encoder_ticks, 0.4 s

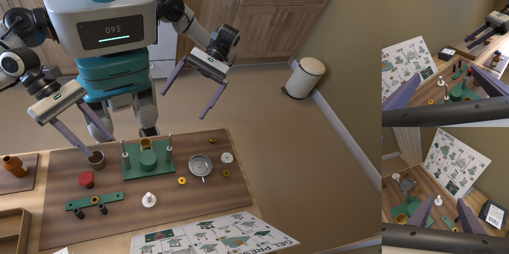R joints 58 56 -37 137 -116 81 37, 470 -146 305, 66 39 -65, 51 -86 1, 59. L joints 33 45 -6 130 -94 75 1, 446 116 340, 45 -78 -44, -83 -55 12, 128. Torso joints 381. Base. Camera 840 -124 860, -48 35 -81, 44 89 12
2705,2685,1627,3610,728,2972,2473,59,2422,2560,1984,3530,979,2901,2064,128,381,0,0,2048

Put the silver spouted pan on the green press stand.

2570,2796,1645,3575,626,2849,2491,59,2583,2493,1720,3507,615,3081,2353,124,381,0,0,2048
